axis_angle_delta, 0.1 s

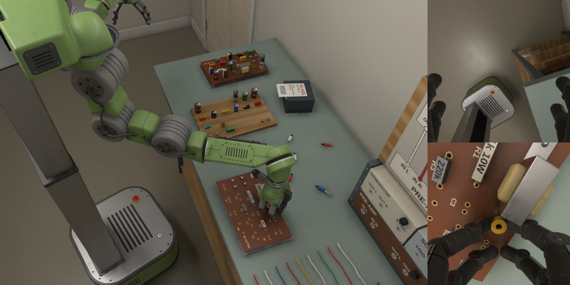R 400 -576 43, 2 -8 -100, 98 22 0, 13, tips 18 -14 146, 18 15 146, -18 9 145, -18 -8 145. L 441 446 191, 0 0 -100, 80 -60 0, 126, tips 18 74 147, 18 -74 147, -18 -74 147, -18 74 147. Base. Camera -102 -962 1124, 36 52 -77, 82 -58 -1

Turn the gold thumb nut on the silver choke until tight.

right position: -0.9 0.0 0.0; rotation: 0.00 0.00 -1.00 27.5; gripper: 0.0; thumb: 0.0 1.5 -0.7; index: 0.0 -2.2 -1.0; middle: 0.0 -1.8 -0.9; ring: 0.0 1.9 -0.9
left position: 0.0 0.0 0.0
base: 0.0 0.0 0.0
